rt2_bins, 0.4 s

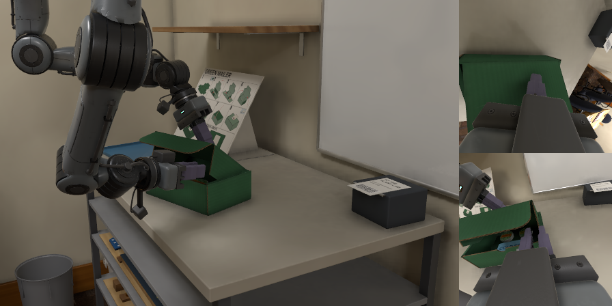R 225 -128 112, 98 15 -16, 15 -99 -5, 16. L 343 -12 124, 20 -47 -86, 6 -87 49, 0. Base. Camera -342 -995 422, 59 77 -25, 79 -61 -1

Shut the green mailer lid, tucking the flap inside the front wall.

0 82 153 157 125 123 171 255 123 128 125 129 129 133 255 128 128 128
